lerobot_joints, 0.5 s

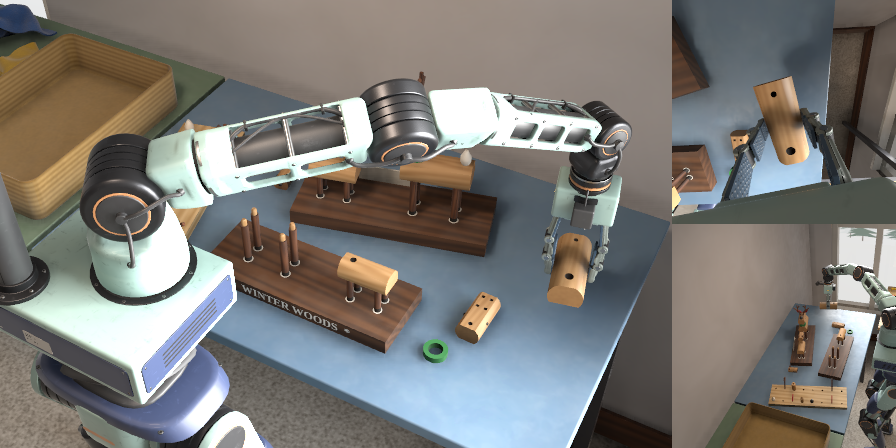R joints 55 75 28 44 -30 66 -47, 514 -482 110, 0 0 -100, 22 -97 0, 56. Torso joints 425. Base. Camera -602 -708 1208, 63 38 -68, 51 -86 -2
{"j1.pos": 54.8, "j2.pos": 75.1, "j3.pos": 28.4, "j4.pos": 43.6, "j5.pos": -30.2, "j6.pos": 66.4, "j7.pos": -46.7, "grip.pos": 41, "t1.pos": 425.2, "forward.pos": 0.0, "left.pos": 0.0, "turn_left.pos": 0.0}

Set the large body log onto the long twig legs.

{"j1.pos": 56.1, "j2.pos": 70.3, "j3.pos": 28.9, "j4.pos": 51.0, "j5.pos": -30.4, "j6.pos": 64.7, "j7.pos": -47.8, "grip.pos": 34, "t1.pos": 424.2, "forward.pos": -0.1, "left.pos": 0.1, "turn_left.pos": 0.0}
